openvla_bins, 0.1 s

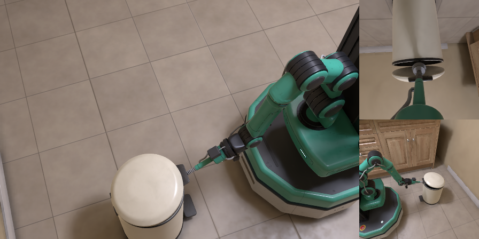R 5 196 1544, -83 52 19, 41 80 -43, 40. Camera 1823, 0 -48 -88

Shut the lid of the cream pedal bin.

130 130 134 131 132 125 255
